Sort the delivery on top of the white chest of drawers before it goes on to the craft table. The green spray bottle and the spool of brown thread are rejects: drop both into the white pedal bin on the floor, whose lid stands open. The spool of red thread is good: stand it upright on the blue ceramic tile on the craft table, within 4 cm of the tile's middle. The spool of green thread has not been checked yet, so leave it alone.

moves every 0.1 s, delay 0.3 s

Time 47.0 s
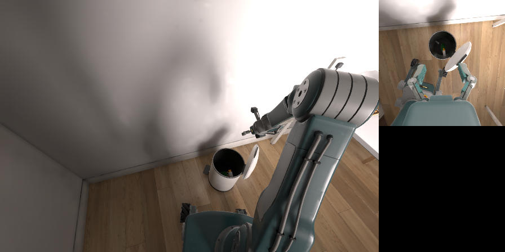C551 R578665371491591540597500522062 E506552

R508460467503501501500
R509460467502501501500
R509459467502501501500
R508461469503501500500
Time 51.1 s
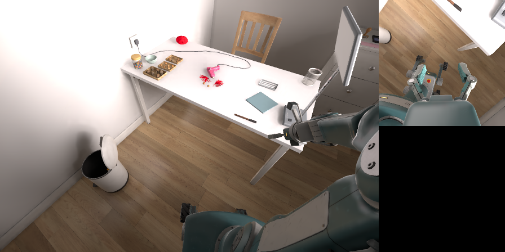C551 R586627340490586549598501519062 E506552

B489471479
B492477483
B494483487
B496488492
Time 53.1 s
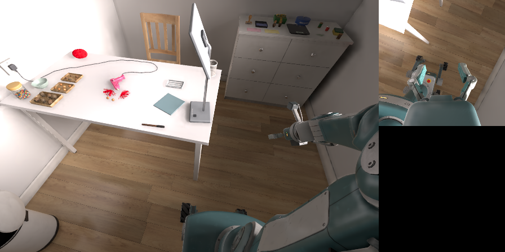C551 R587626340490586549598501518062 E506552

B521455469
B518462473
B514471479
B509480486
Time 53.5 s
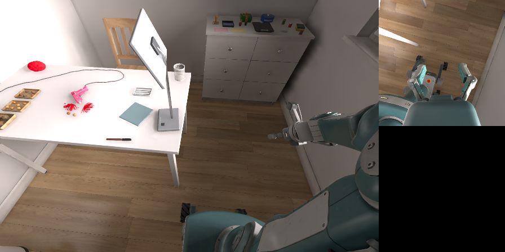C551 R586627340490586549598501518062 E506552

B505489492
B503496497
B504500499
B508501498
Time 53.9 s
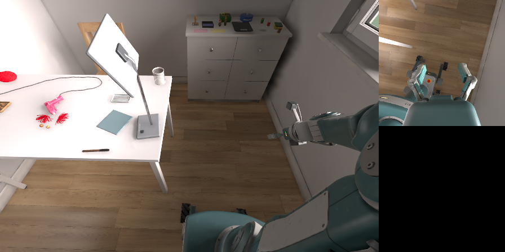C551 R586627340490586549598501518062 E506552

B514500497
B519498496
B524498495
B528499494
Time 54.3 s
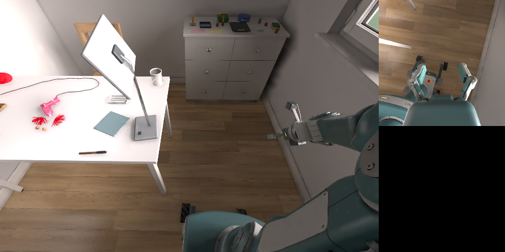C551 R586626340490586549598500518062 E506552

B533499493
B537500492
B541500491
B546499490
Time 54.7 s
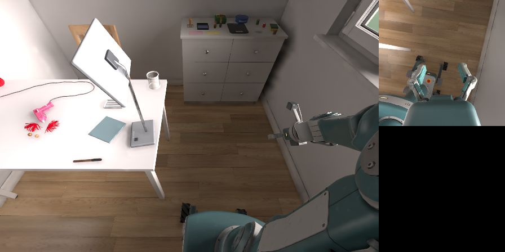C551 R587627340490586549598501518062 E506552

B550499490
B553499489
B556499488
B559498487
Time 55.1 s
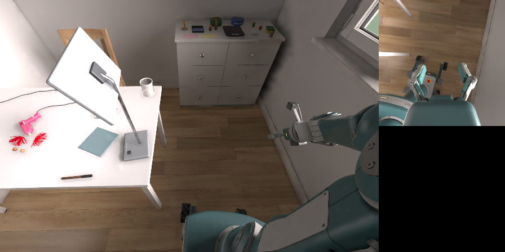C551 R587626340490586549598500518062 E506552

B562498486
B566498486
B568498486
B570498485
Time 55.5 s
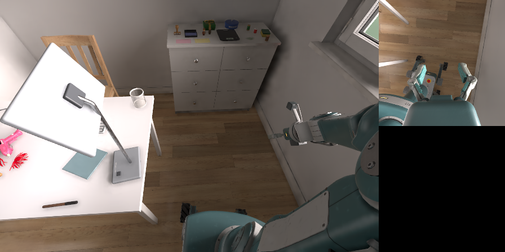C551 R587626340490586549598500518062 E506552

B571498485
B572498484
B574498484
B575498484
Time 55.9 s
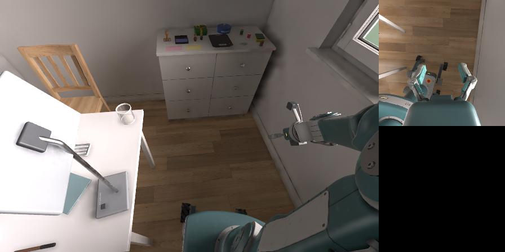C551 R587626340490586549598500518062 E506552

B575498484
B575498484
B575498484
B574498484
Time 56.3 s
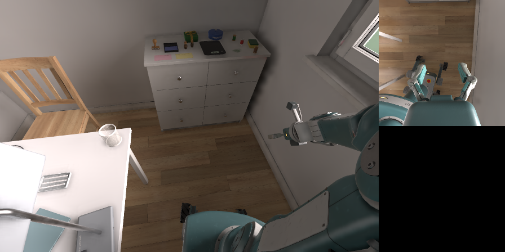C551 R587626340490586549598500518062 E506552

B573498484
B571498484
B570498485
B568498486
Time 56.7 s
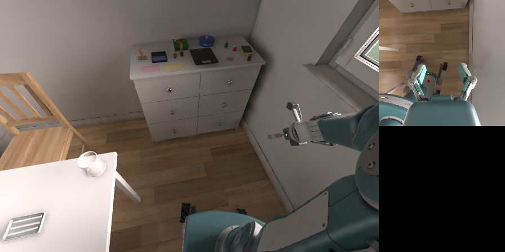C551 R587626340490587549598500518062 E506552

B566498486
B564498486
B561499487
B558499487
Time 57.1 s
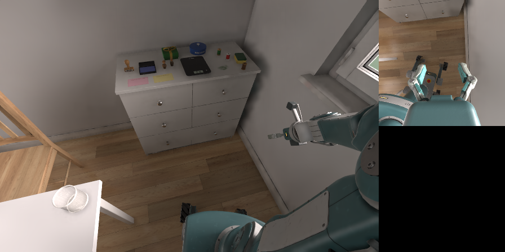C551 R587626340490586549598500518062 E506552

B554499488
B551499489
B547499490
B542499491
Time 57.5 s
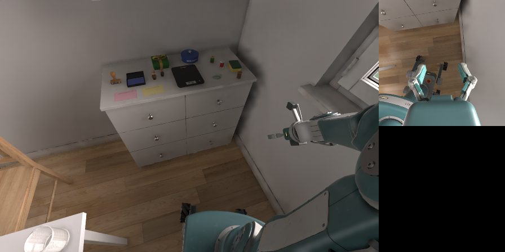C551 R587626340490587549598501518062 E506552

B538499492
B534499492
B530499493
B526500495
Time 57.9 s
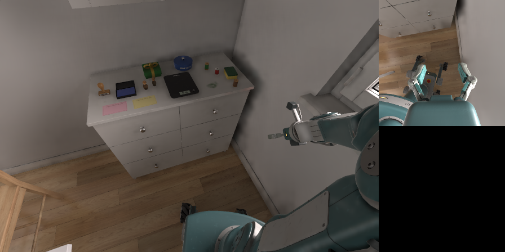C551 R587626340490587549598501518062 E506552

B521500496
B515500497
B510500498
B505500499
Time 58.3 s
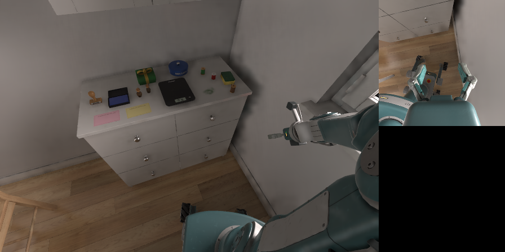C551 R587627340490586549598501518062 E506552

hold
hold
hold
hold
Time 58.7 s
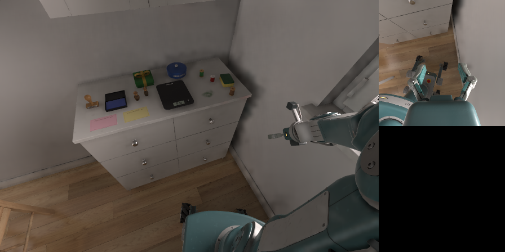C551 R587627340490587549598501518062 E506552

R497498511500499500488
R494498525500497500500
R491497538500495500500
R489497545500494500500
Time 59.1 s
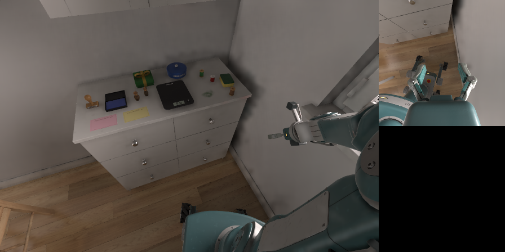C551 R587626340490586549598501518062 E506552

R488497548500494500500
R488496549501495500500
R488496549501495500500
R488496548501494500500
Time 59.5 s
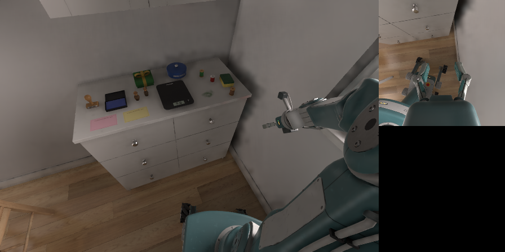C551 R583626355487587548597500525050 E506552

R488496549501494500500
R488496549500494500500
R488496548500494500500
R489496549501494500500
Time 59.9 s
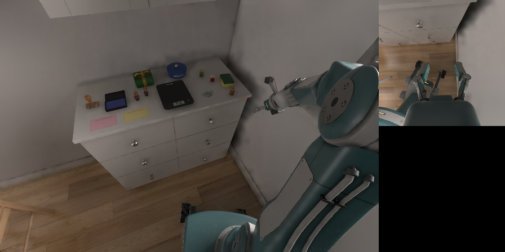C551 R577625377483587547594500533050 E506552

R488497549501494500500
R488500548501495500500
R488504547501495500500
R487508544501495500500
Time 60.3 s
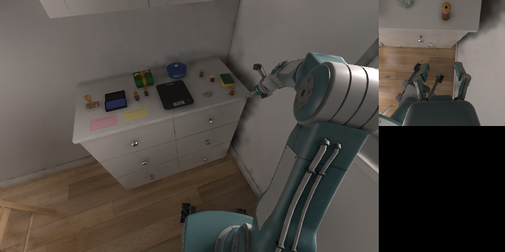C551 R572624398479587545591500541050 E506552

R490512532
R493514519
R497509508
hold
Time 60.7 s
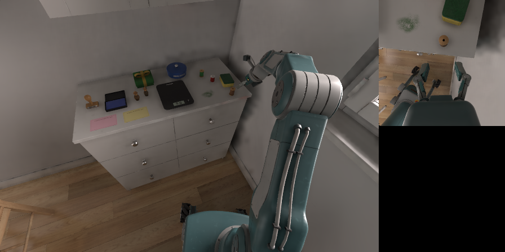C551 R566627419476587543587500549050 E506552

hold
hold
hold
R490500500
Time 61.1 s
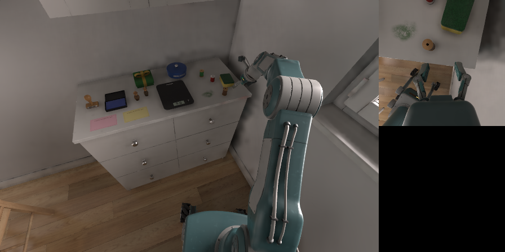C551 R564631424476587544587500549050 E506552

R478503502
R471505503500499500500
R471507504
R477512506
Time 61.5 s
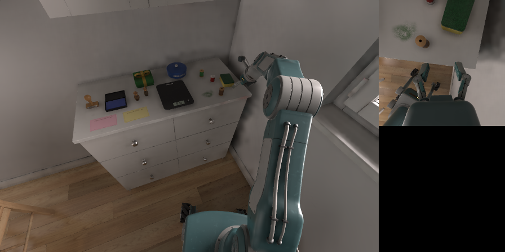C551 R563631424476587544587500549050 E506552

R485516508
R492517508
R494516508
R495516508
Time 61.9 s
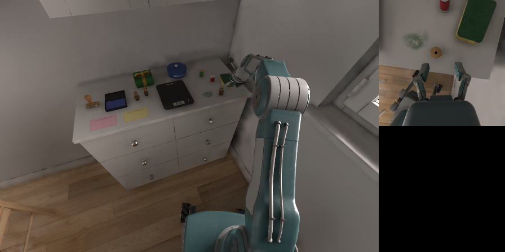C551 R551635427475587543587500550050 E506552

R496513507
R498507503
R500501500
hold
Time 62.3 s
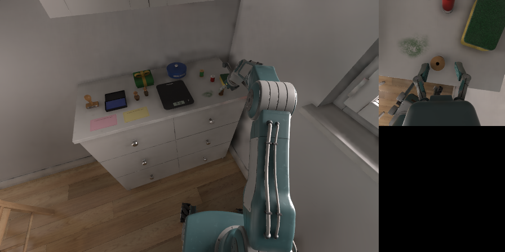C551 R548644431475587543587500550050 E506552

R501498499500500500460
R501498499500500500460
R501499499500500500460
R501499499500500500462
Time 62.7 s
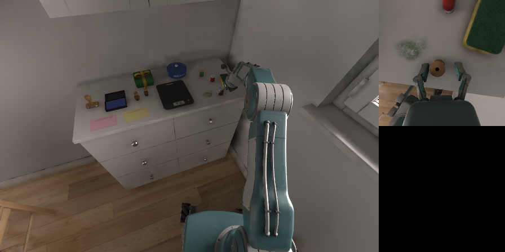C551 R547646432475587543587500550050 E506552

hold
hold
hold
hold
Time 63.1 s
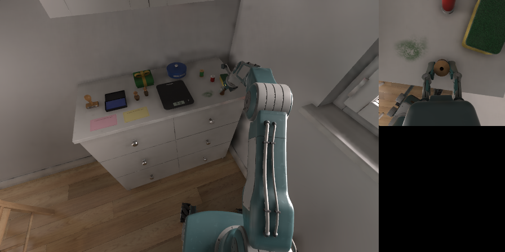C551 R547646432475587543587500550026 E506552

R501486499
R501473498
R503462492501501500500
R507462484500502501500
R513471470500504501500
R517485458500505500500
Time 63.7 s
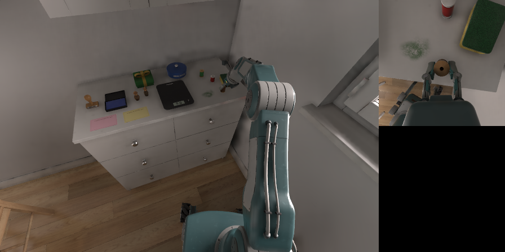C551 R547639431475587543587500550026 E506552

R519492451500505500500
R520496450499504500500
R520497450499504500500
R521497450500505500500
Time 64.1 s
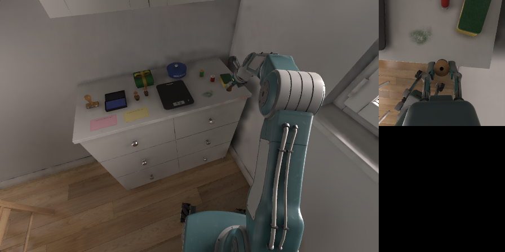C551 R553629417478586546590500544026 E506552

R520498450500505500500
R520498451499505500500
R520497450499505500500
R520497450500505500500
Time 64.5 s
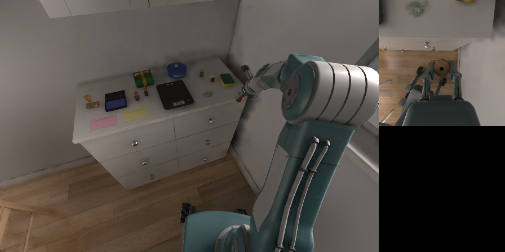C551 R562628396481586547593500538026 E506552

R520498451500505500500
R520498451499505500500
R520498450499505500500
R520497451500505500500
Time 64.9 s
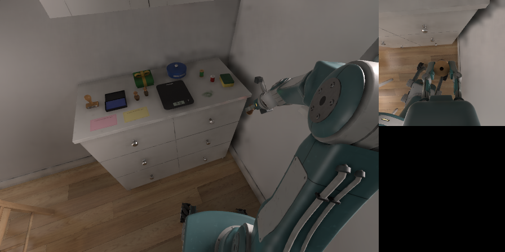C551 R570627375484586548595500531026 E506552

R520497451500505500500
R519498453499505500500
R515498462499504500500
R512498472
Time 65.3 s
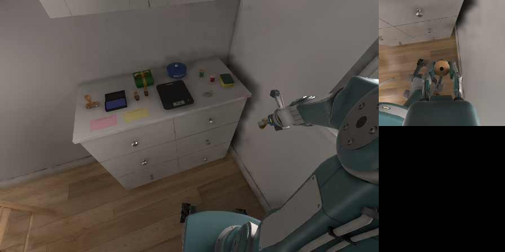C551 R579627354488586549597501523026 E506552

R507498485500501499500
hold
hold
R500499500
